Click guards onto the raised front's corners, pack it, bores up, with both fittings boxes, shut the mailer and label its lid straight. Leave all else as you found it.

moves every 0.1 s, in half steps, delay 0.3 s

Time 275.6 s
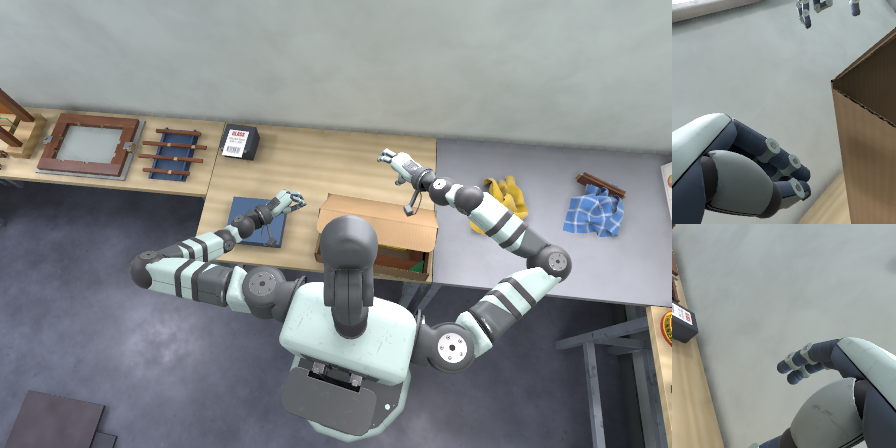C567 R526757397470588536445453569070t513498605i520580605m506581605r492533556e609728318 L460794390563572529454565440000t513466604i520458605m505458605r492466555e376739321

Li499502499r500500498 B472545461
Lr500499498 B469550457
Li500502500 B467553453
B466556451
B467555451
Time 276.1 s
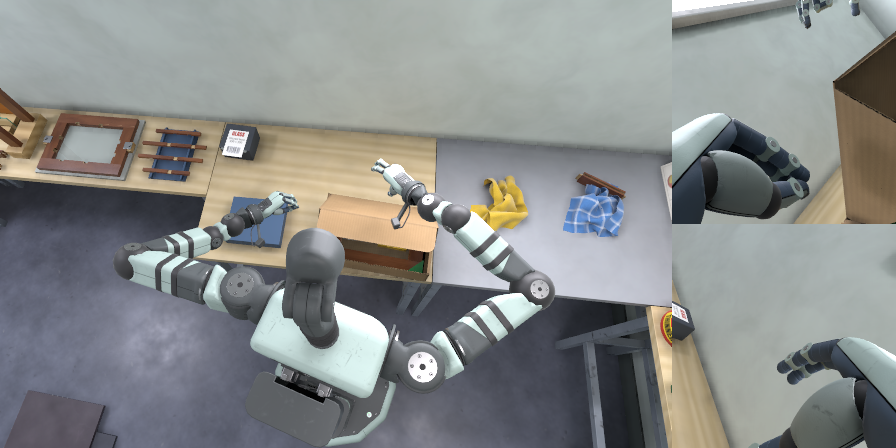C567 R518756387475588540453453575070t513498605i520580605m506581605r492533556e588728296 L452794387566572521447565446000t512465604i520458605m505458605r492466551e358739331

B468553454
B470548458
Li499502499 B473542463
B478534470
R506500496 B484525478
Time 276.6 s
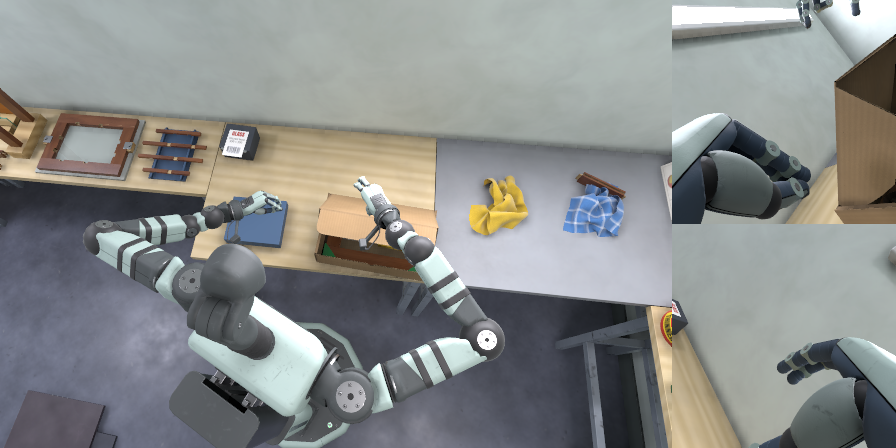C567 R504757374482588544467453582070t513498605i520580605m506581605r492533556e558728272 L439794386569572509438565456000t513465604i520459605m505458605r492465550e337739347

B490515486
hold
hold
hold
hold
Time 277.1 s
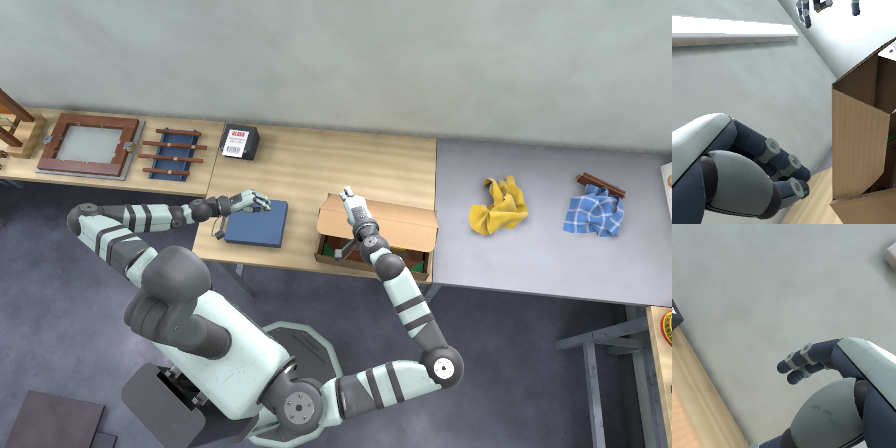C567 R496757369486588545474453584070t513498605i520580605m506581605r492533556e544729264 L433794387570572503435565462000t513465604i520458605m505458605r492465550e330739355

L494498498
hold
hold
hold
L508500502500502502500
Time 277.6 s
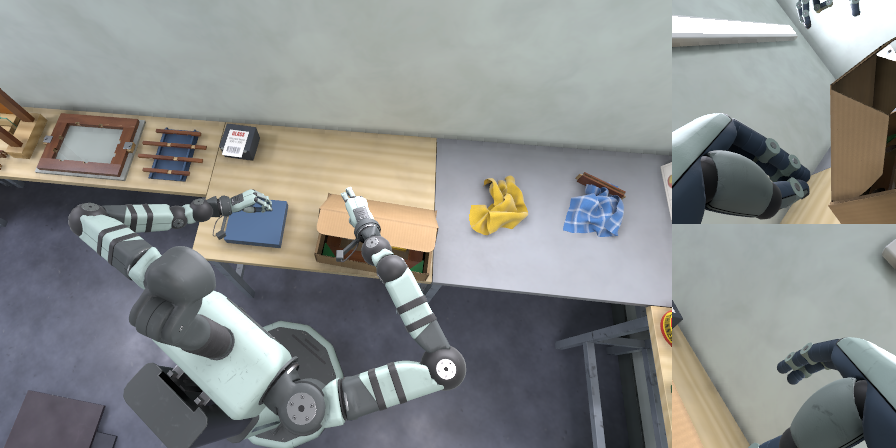C567 R497757368486588545475453584070t513498605i520580605m506581605r492533556e544728264 L433794387569572503434565462000t513465604i520458605m505458605r492465550e329739355

R504498496 L541510526505516516500
R506498498 L578522553509528530500
R510500502 L597526568511530536500
R510502502 L601528570511530534500
R510500498 L601526566511526532500
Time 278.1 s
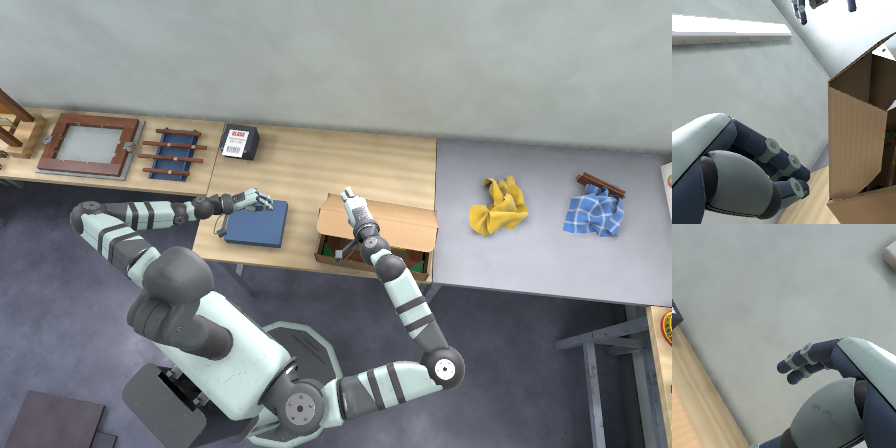C567 R497757368486588545474453584070t513498605i520580605m506581605r492533556e544728264 L436795389566575500430562466000t513465604i520458605m505458605r492465550e332740359

R508498494 L599524562511520530500
R506496494 L597526562509516526500
R506496496 L595528562507514522500
R506498498 L590528561505510518500
R508500500 L584526557503506514500
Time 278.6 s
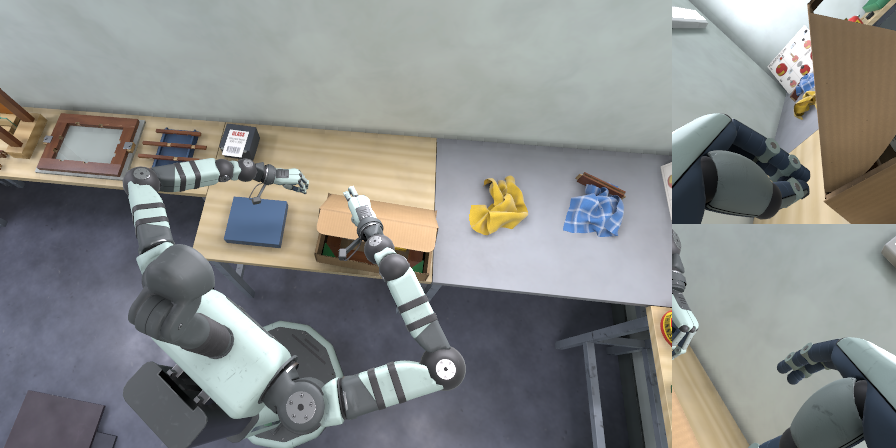C567 R499757369486588545475453585070t513498605i520580605m506581605r492533556e544728263 L462804408540591494409540492000t513465604i520458605m505458605r492465550e363738382

L558516538502502508500
L525506515
hold
L494496498502500500500
hold
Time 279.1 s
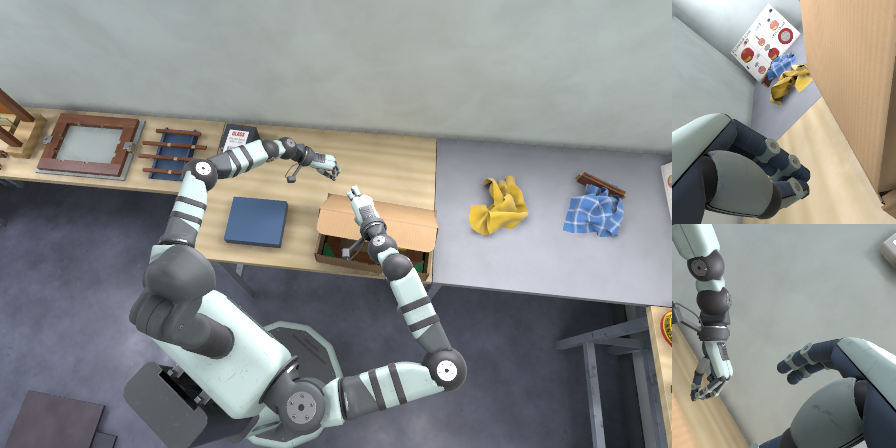C567 R502757369486588545475453584070t513498605i520580605m506581605r492533556e544728263 L485812424525597494403525502000t513465604i520458605m505458605r492465550e399741386

hold
hold
L500498496
R500498496 L500498494
hold
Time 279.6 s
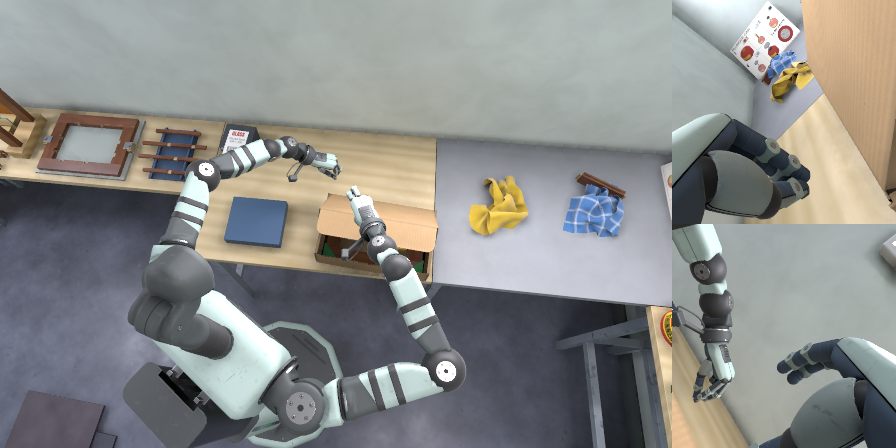C567 R501757369486588545475453584070t513498605i520580605m506581605r492533556e544728263 L484812424525597495403525502000t513465604i520458605m505458605r492465550e399741387

L498498496
hold
hold
R498506498 L508512494
R496512498 L516526491
R496514500 L520532489
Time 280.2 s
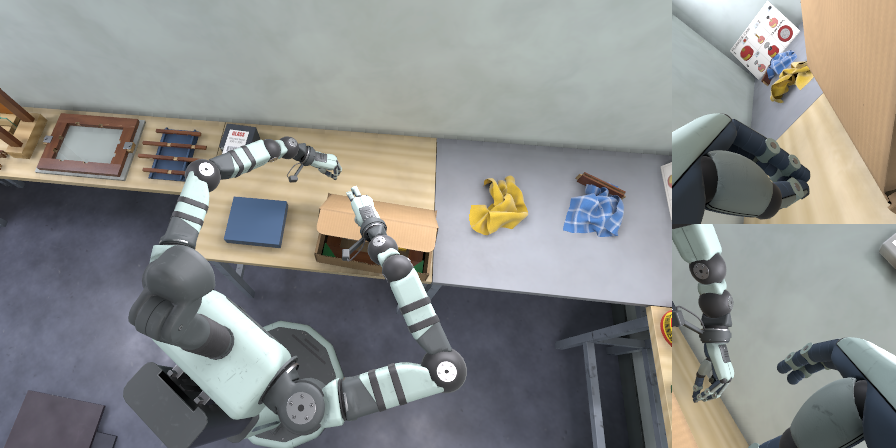C567 R501757369486588545475453584070t513498605i520580605m506581605r492533556e544728262 L484812424525597495403525502000t513465604i520458605m505458605r492465550e399741387

R498514500 L520530489
R496514500 L520530489
R496514498 L520530489
R496514498 L518530489
R496512500 L518532491
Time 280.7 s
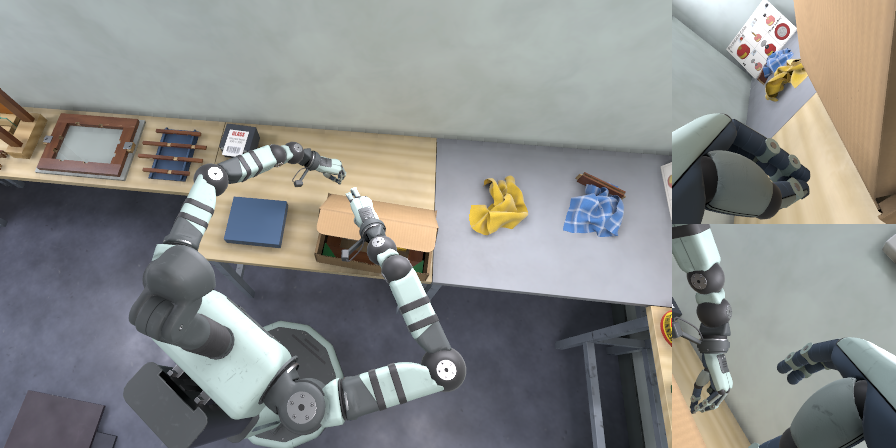C567 R501760370486588545475453584070t513498605i520580605m506581605r492533556e545730263 L489819422525597494403525502000t513465604i520458605m505458605r492465550e406747385

R496512500 L516532489
R496514500 L511532484
R496514500 L505530482
R496512500 L501530482
R496506500 L500518488
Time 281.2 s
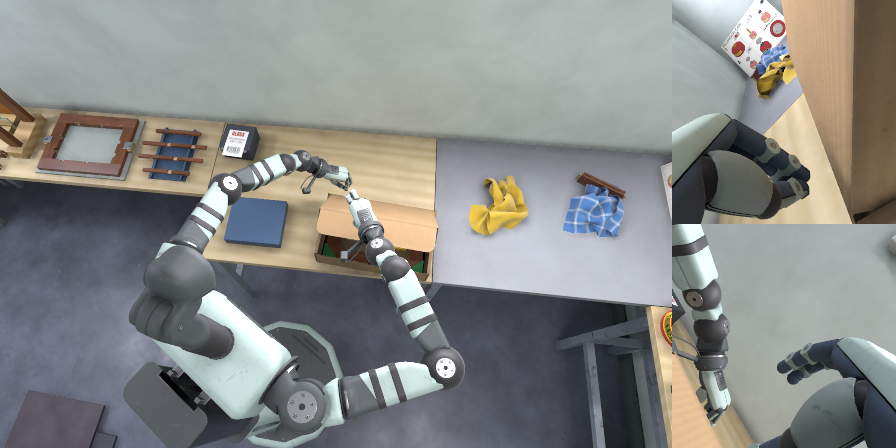C567 R500764370486588545474453584070t513498605i520580605m506581605r492533556e544732264 L494827420525597494403525502000t513465604i520458605m505458605r492465550e412753382

R498502498
hold
hold
hold
hold
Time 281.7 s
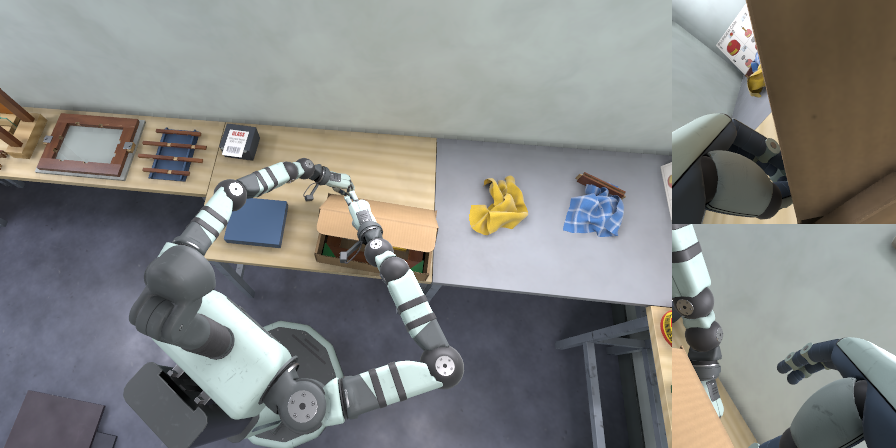C567 R500766370486588545474453584070t513498605i520580605m506581605r492533556e544733264 L495834417525597495403525502000t513465604i520458605m505458605r492465550e414758380

R498498498 L498496496
R496496498 L496496496
hold
R498498498
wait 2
R498516494
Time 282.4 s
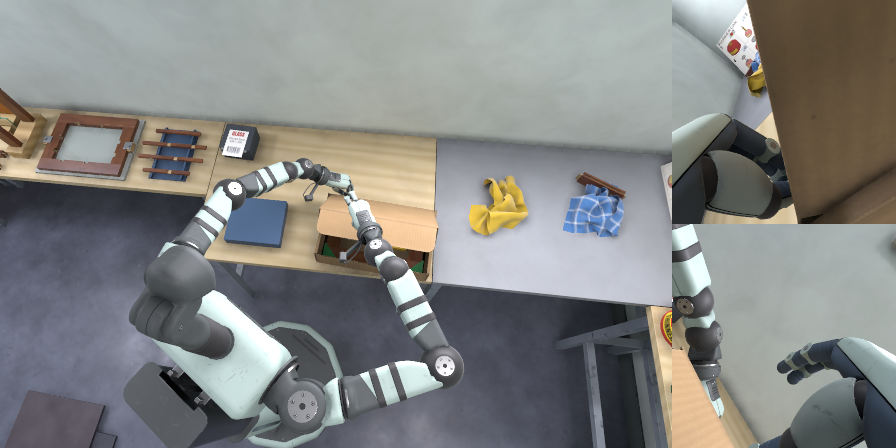C567 R499766370486588545474453584070t513498605i520580605m506581605r492533556e544733264 L494833417525597495403525502000t513465604i520458605m505458605r492465550e413757380

R498532490
R497536486e502532492
R495534482e502530490
R495534478
R495534476
R493534476
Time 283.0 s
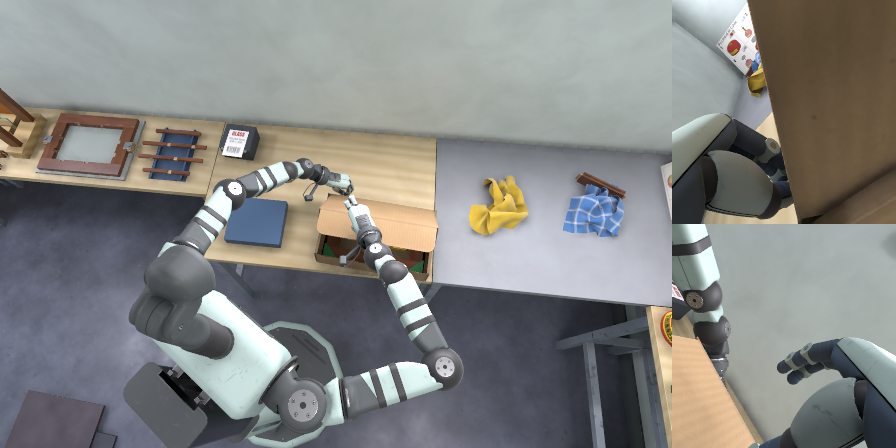C567 R499772369486588545474453584070t513498605i520580605m506581605r492533556e545737263 L494833417525597495403525502000t513465604i520458605m505458605r492465550e413757380

R493534478 L498496498
R495536478
R495536480
R495534484
R498530490500502500500
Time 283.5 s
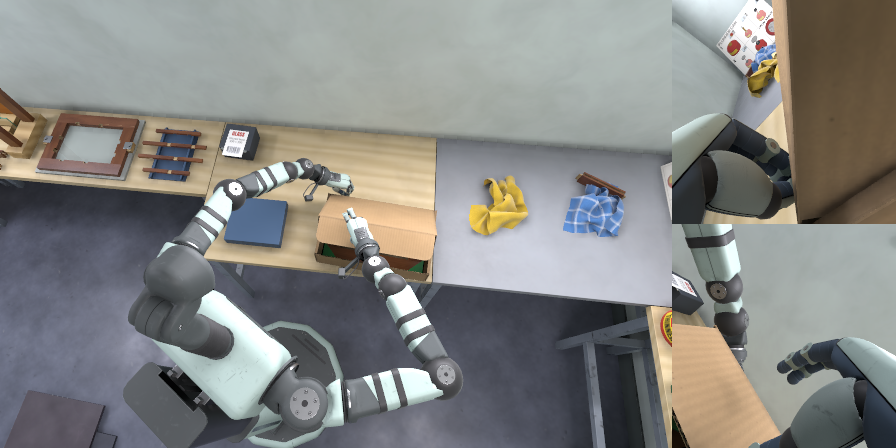C567 R498782363486588545474453584069t512499605i520580605m506581605r492533556e545743258 L494833417525597495403525502000t513465604i520458605m505458605r492465550e413757380

R500528498
R500524502
R500524502
R500524502t500499499
R500524504e496522504
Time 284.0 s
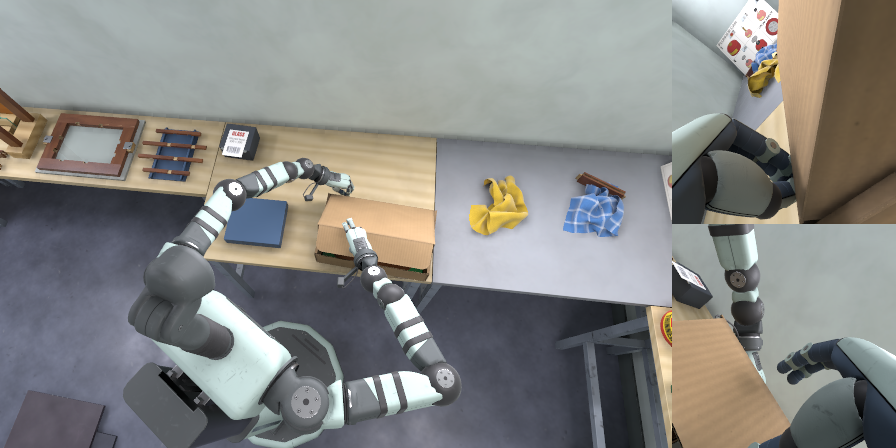C567 R497790361486588545475453585070t513498605i520580605m506581605r492533556e545747256 L494833417525597495403525502000t513465604i520458605m505458605r492465550e413757380

R500524504t499500500
R500524504t498502500
R500524506 L498498498
R500524508t497503501
R500524510t497503501
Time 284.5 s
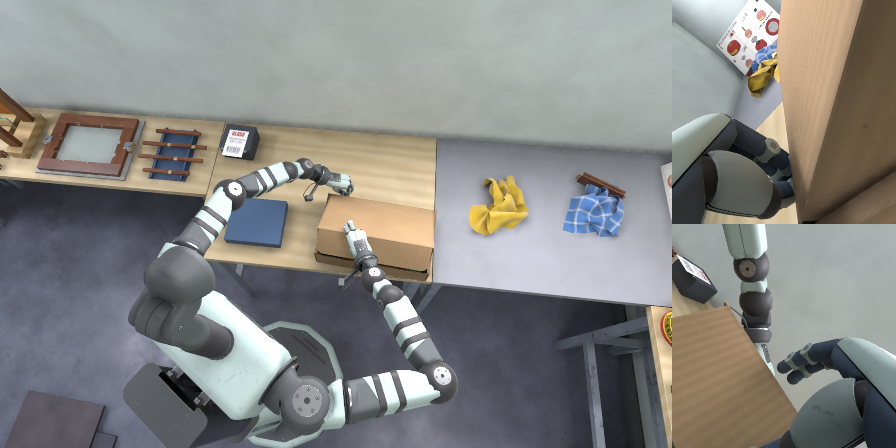C567 R497796361486588545475453585072t514495604i520580605m506581605r492533556e544751257 L494833417525597495403525502000t513465604i520458605m505458605r492465550e413757380

R502524510t497504501
R502522512t497505501
R505518518t497506501
R505516520t496507501r499500501
R503510514t496508501 L500500496500500498500t501494498i499504499m499503499r500500501
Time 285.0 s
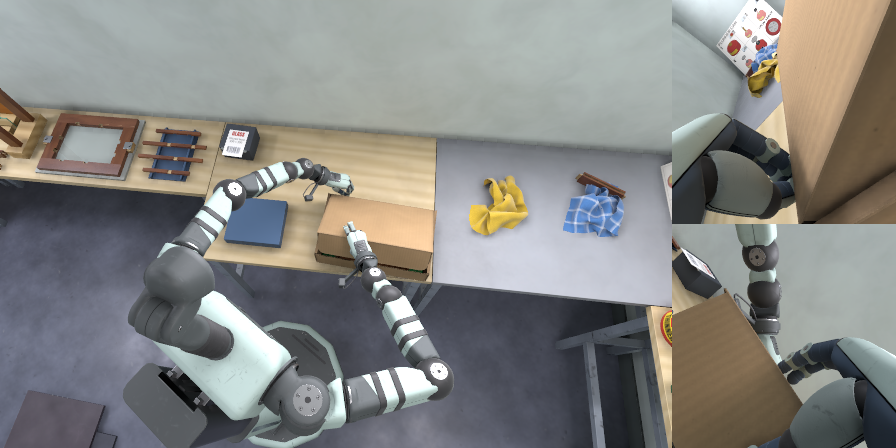C567 R498802363486588545475453585073t514495604i520580605m506581605r492533555e543754259 L494833417525597495403525502000t513465604i520458605m505458605r492465550e413757380

R500504508r499500503 Lt502487495i498507497m499507497r499500500
Rt496511501r500500503 L498500494500500500500t502481492i497509496m499509495r500499498
Rt495512501
Rt495512501
R500498508502498500500t495512501 Lr500499498
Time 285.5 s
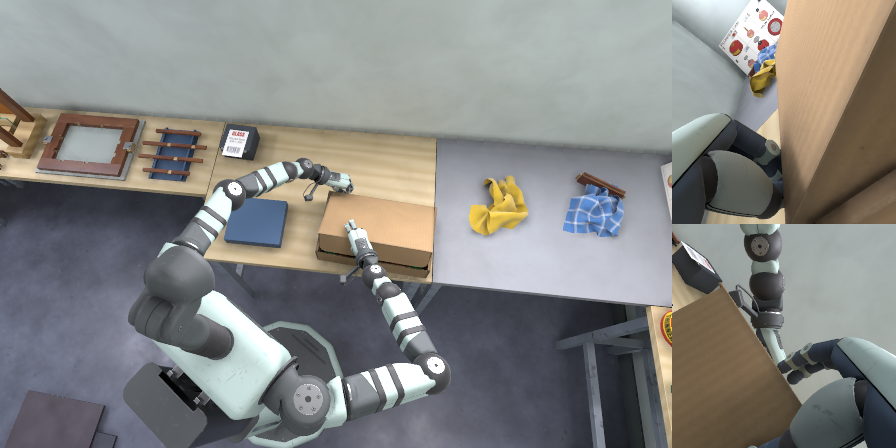C567 R498806366486588545475453585074t514493604i520580605m506581605r491534555e542755262 L494833418526596495403526501000t512464604i519459605m505460605r491465551e413757380

R502498512t495513501 Li499510496
R503498514t495513501
R503498514t495513501
R502498510t495514501 Lt501491496i497506497m499505497
Rr501500501 Lt501493497i497504498m500504498r500501501
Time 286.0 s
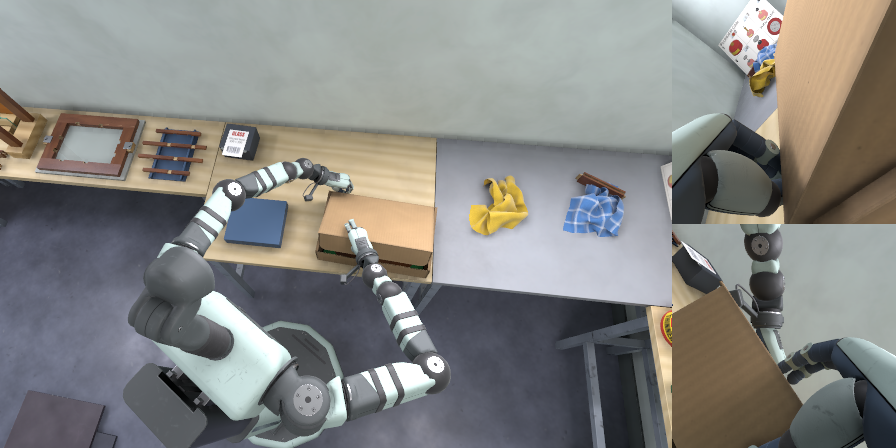C567 R499806367486588545474453585073t514495604i520580605m506581605r491534556e542755263 L494833418526597495403526501000t513462603i519458605m505460604r492464548e413757380

Rt494513501 Lt501492497m500504498
Lt502484492i497509496m500507495
Rr500499500 Lr500500499
Lm498507496
Lt501485493i495508497
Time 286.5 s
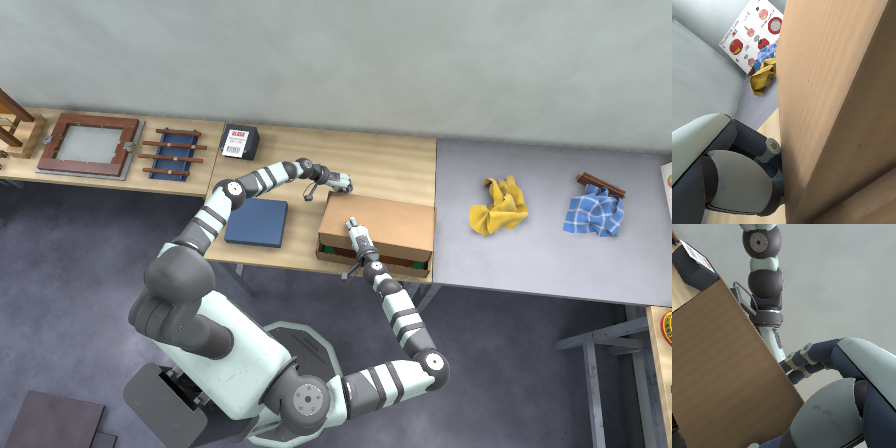C567 R499806369486588545474453585070t513498605i520580605m506581605r492534556e542755264 L494833418526597495403526501000t513462603i520459605m506460605r492464548e413757380

Lt501489495i496506497m499506497
Rr500499500 Lt502490495i496507497m501504498
R500500500t495511500 Li497508496
R500506500 Lm501504497
R498512498
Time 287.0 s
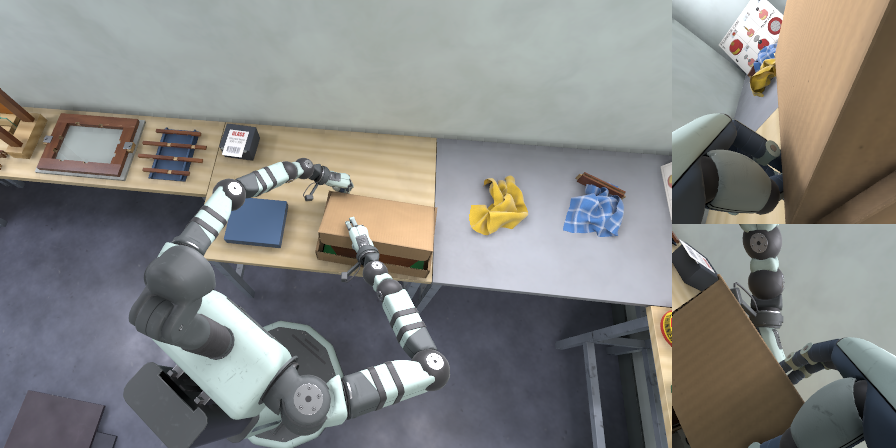C567 R499806369486588545474453585069t512499605i520580605m506581605r492534556e542755264 L494833418526597495403526501000t512456601i520460605m503463603r492464547e413757380

R498514498 Lt502497499i499505498m502501499r500499499
R500514496 Lt503493497i499507497m502503499
R500514496t496510500 Lt503490495i498509496m501505497
R500516498e496516498 Lt502490495i498509496
R500516498500500500500e494518500 Lm499503498
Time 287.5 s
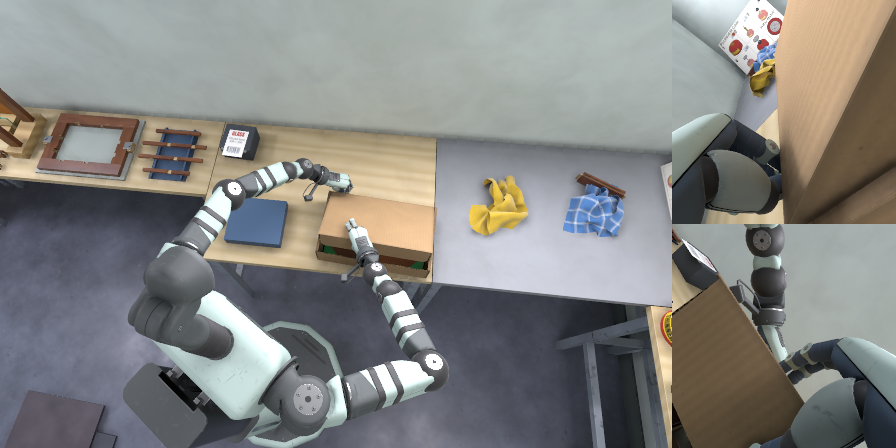C567 R499808368486588545474453585069t512499604i520580605m506581605r492534554e542757263 L494833417526597495403526501000t512456601i519459605m504462603r491464546e413757380

R500516496r500499502 Lr500500501
R500514494t497509501 Li496507497
R498514490r499499503
R497510486t497508501 Lt502492496i497507497
R495506480r500500502
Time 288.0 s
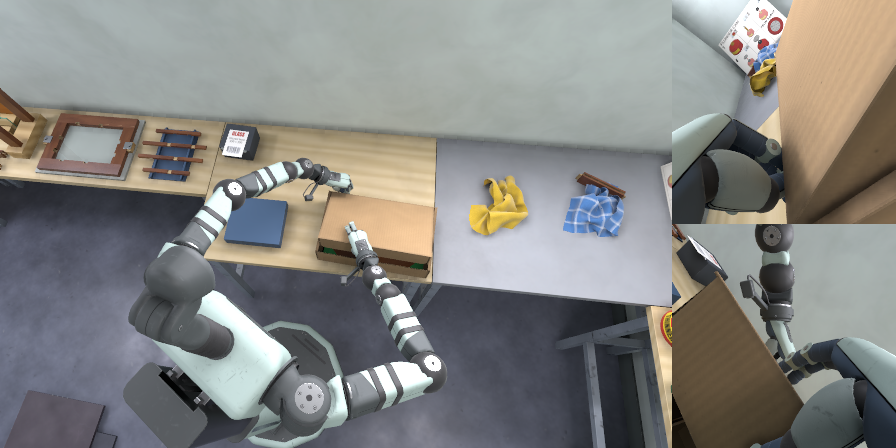C567 R499812367487589545474453585068t512499604i520580605m506581605r492533554e541759263 L495833418526597495403526501000t513455601i521461604m504465601r491463546e413757380

R495504474t498508500 Li498508496
R493502470t498507500 Lt502495497i498507497m501500501r500500499
R493504470t499504500r500499499 Lt501503501i500502500m501496503r500499498
R493506472t502495500 Lt500507502i501499500m501494504r500500499
R495510476t503493500 Lt499507502r500501502
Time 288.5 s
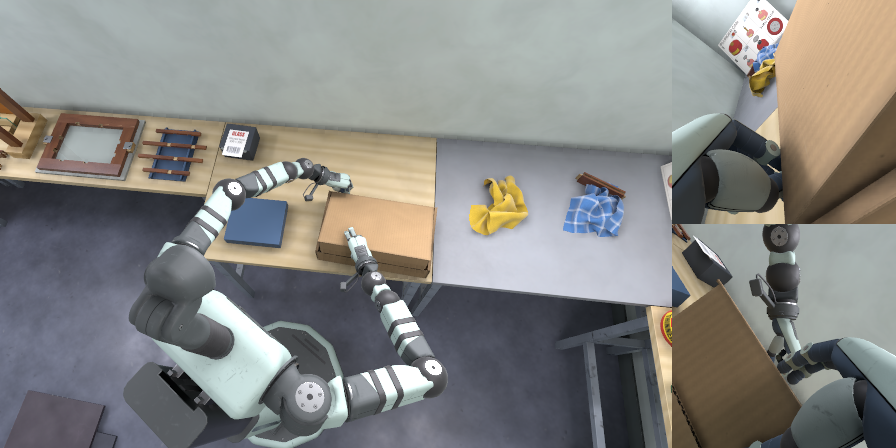C567 R498814363486588545474453585065t511502605i520580605m506581605r491534557e541760259 L494833417526597495403526501000t512455600i519461605m504466600r491463547e413757380

R495512482t502493499r500500499 Lt498506501r500502503
Ri500496501r500501499 Li501500500m500493504r500502503
Ri500495501m500497500 Lm500493505r500501503
Ri500495501 Lt497505501i501499501
Ri500494501 Li501498501m499493505
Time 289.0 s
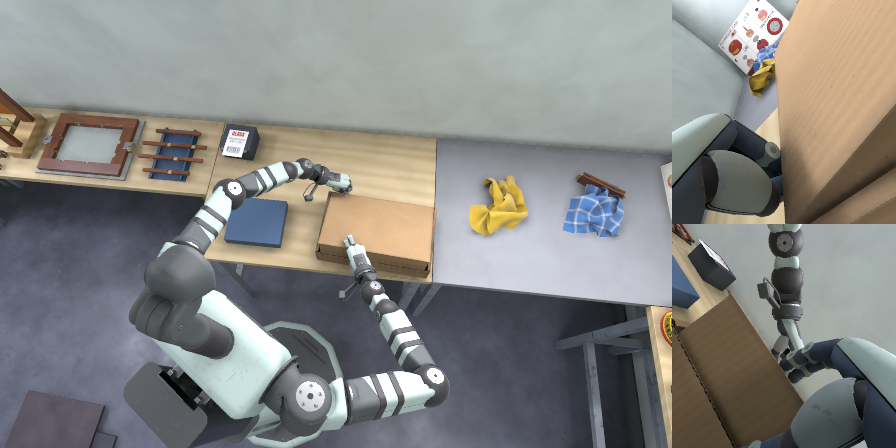C567 R497816357486588545475453584070t512500605i520584604m505583605r491533556e542761255 L494833417526597495403526501000t513457601i520460605m504467600r492464548e413757381

R498504496
R498508496m500497501 Lt497505501m499492505
R498512496i500494501 Li501498501
R498512496i500494502
R498512496i500494501 Lt496506501i502498501
R500512496
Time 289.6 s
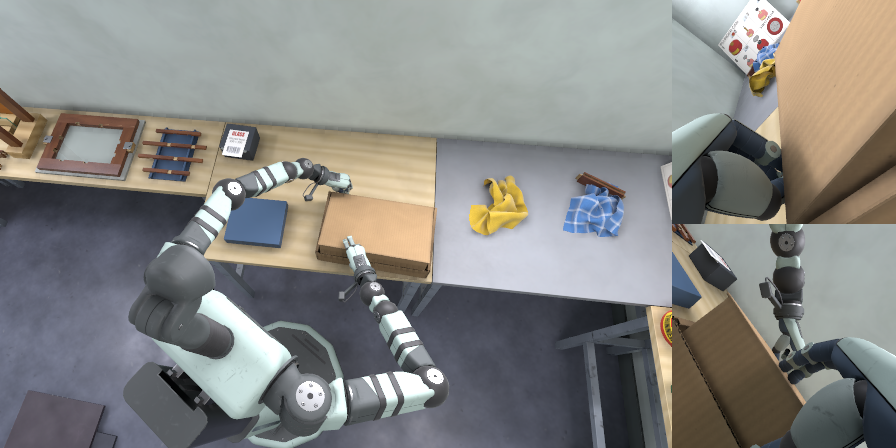C567 R497817357486588545474453584071t512498604i520582605m505581605r491534555e542761255 L494833418526597495403526501000t513458600i521460605m504468600r492465551e413757381

R500512498
R500512498
R500510498
R500510498i499498500m500501499 Lt495506501i502497501
R500512498
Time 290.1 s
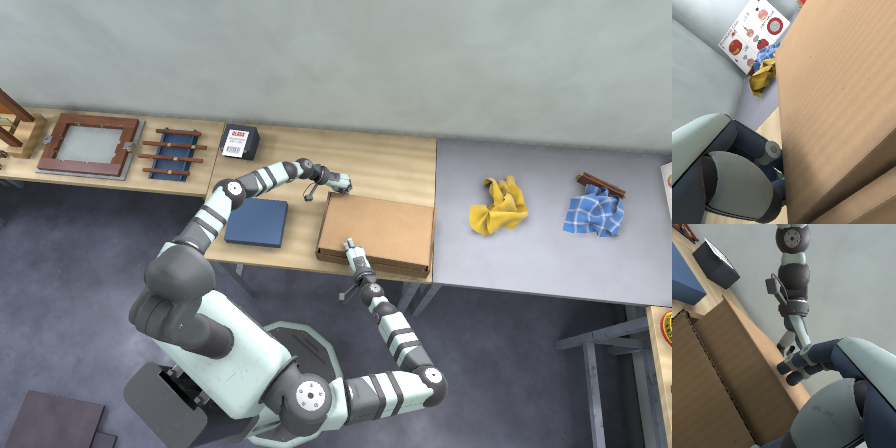C567 R497820357486588545474453584068t512498604i520579606m505579606r491534555e541763255 L494833418526597495403526501000t513458599i522460605m504468600r492465551e413757380

R500512498 Lm498491506
R500510498i500499500m500501500 Lm498491506
R500510498
R500512498
R500512500 Li502497501
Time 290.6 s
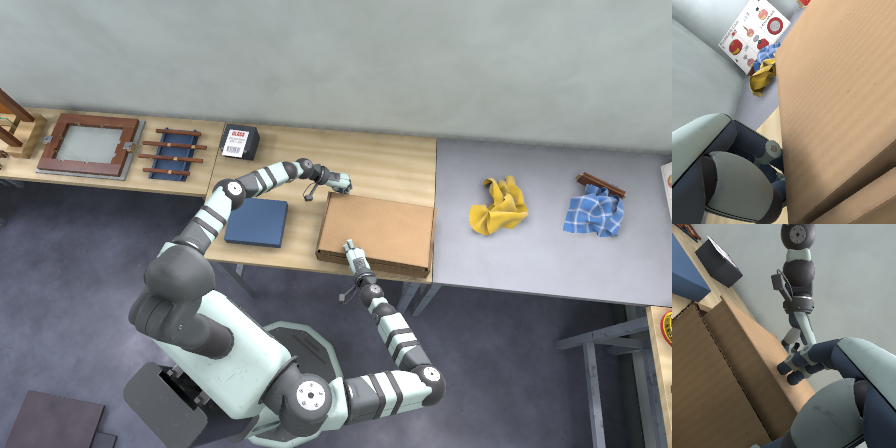C567 R497823357486588545474453584068t512498604i520579605m505580605r491534555e540764256 L494833418526597495403526501000t513459599i522460605m504469600r492465551e413757380

R500510500
R500510498i499500500 Lt495506501
R500512498e494512502
R500512500i499500501e494512502
R500510500i499500501
